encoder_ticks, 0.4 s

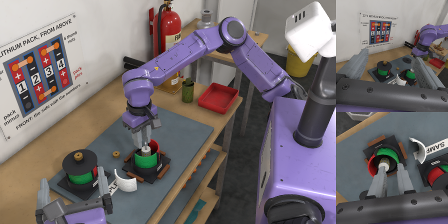R joints 133 14 59 87 105 94 -122, 494 -31 164, 0 0 -100, 51 86 0, 24. L joints 139 90 65 105 -6 -58 140, 507 304 365, 52 -85 -7, -85 -52 0, 94. Torso joints 670. Base. Camera 234 631 849, 20 -75 -63, -97 -26 0
3557,2212,2719,3034,3239,3123,660,24,3626,3076,2789,3240,1983,1387,3643,94,670,0,0,2048

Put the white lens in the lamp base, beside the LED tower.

3428,2050,2732,2835,3220,3104,515,24,3626,3075,2789,3241,1984,1387,3643,94,670,0,0,2048
